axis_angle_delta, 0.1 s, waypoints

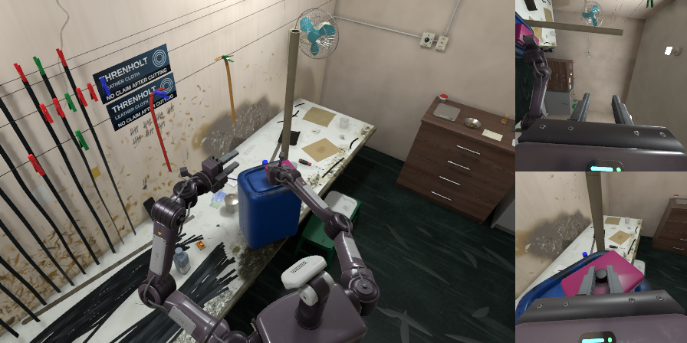R 835 -291 561, 73 -48 -49, -54 -84 0, 20. L 516 55 983, 45 -89 0, 0 0 100, 40. Base. Camera -261 302 1706, 67 -28 -69, -38 -92 1

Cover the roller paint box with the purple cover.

right position: -0.1 0.0 -0.7; rotation: 0.21 0.13 0.97 0.6; gripper: 0.0
left position: 0.0 0.0 0.0; rotation: -0.91 0.42 -0.02 0.3
base: 0.0 0.1 0.0
